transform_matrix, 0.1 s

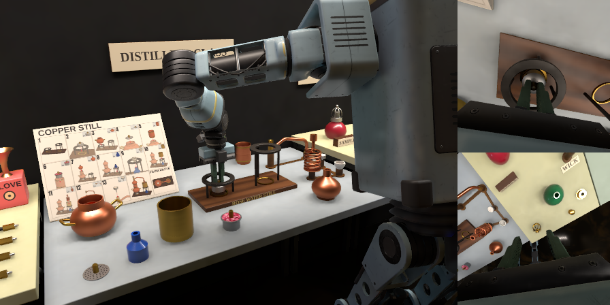R 483 -204 1127, 0 0 -100, 0 -100 0, 50. L 353 482 805, 0 0 -100, 34 -94 0, 12. Base. Camera -722 577 1257, 94 -12 -31, -14 -99 -4
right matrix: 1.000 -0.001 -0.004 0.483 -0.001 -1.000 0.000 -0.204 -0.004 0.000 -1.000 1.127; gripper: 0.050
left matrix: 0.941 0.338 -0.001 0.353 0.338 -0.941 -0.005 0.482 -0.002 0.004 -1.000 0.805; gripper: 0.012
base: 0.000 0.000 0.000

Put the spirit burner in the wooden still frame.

right matrix: 1.000 -0.001 -0.005 0.483 -0.001 -1.000 0.000 -0.204 -0.005 0.000 -1.000 1.126
left matrix: 0.941 0.338 -0.001 0.352 0.338 -0.941 -0.004 0.481 -0.003 0.004 -1.000 0.801; gripper: 0.000
